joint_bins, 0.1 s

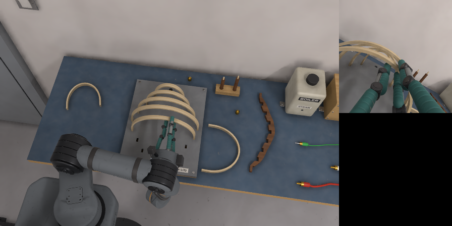R joints -17 114 79 112 -62 -108 129, 474 -226 153, 100 0 1, -1 -27 96, 21. Torso joints 849. Base. Camera -140 -319 1400, 46 7 -88, 15 -99 0

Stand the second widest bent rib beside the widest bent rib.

128 128 128 128 128 128 128 58 128 128 128 128
